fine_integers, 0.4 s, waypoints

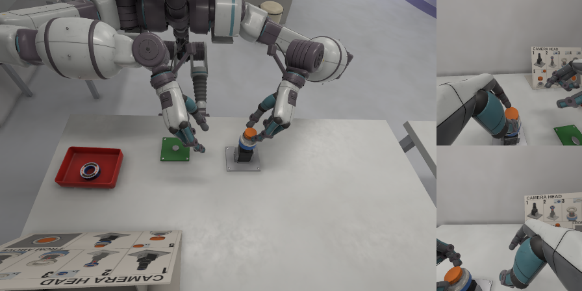R 680 83 185, 12 58 -80, 99 -16 3, 35, tips 21 20 153, 21 97 155, 8 54 93. L 646 242 167, 8 -55 -83, -99 -10 -3, 18, tips 24 -31 153, 23 -82 155, 9 -56 81. Camera 1071 64 720, -56 10 -83, 6 100 8
68016,8324,18517,-20266,-17383,-6977,3506,2120,1987,15281,2148,9666,15466,828,5400,9289,64614,24235,16654,19939,-18193,6283,1799,2383,-3061,15345,2283,-8244,15463,878,-5555,8094

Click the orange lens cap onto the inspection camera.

68050,8405,18491,-20265,-17385,-6971,3562,2119,2005,15281,2128,9675,15464,827,5407,9308,64608,24315,15560,19949,-18186,6246,214,2441,-4723,14924,2587,-6538,14945,878,-5555,7894
